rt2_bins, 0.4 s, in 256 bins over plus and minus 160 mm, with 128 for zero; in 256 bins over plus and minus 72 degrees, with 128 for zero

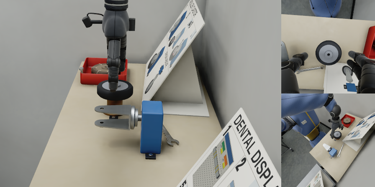R 624 64 114, 0 1 -100, 2 100 1, 125, tips 0 -75 176, 15 73 178, -15 73 178. Base. Camera 655 -967 494, 4 92 -39, 100 -2 4

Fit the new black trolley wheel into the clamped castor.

0 128 129 122 128 128 128 45 128 128 128 128 128 128 128 128 128 128 128 128
